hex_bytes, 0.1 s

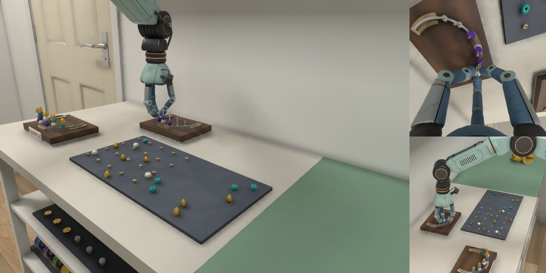R -137 242 857, 0 100 1, -100 0 -2, 9, tips 0 -13 146, 11 6 146, -11 6 146. Base. Camera 303, 1 35 94, 100 -4 0

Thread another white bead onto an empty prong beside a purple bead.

80280181E800800800FFF800800800800800800800800800800800800
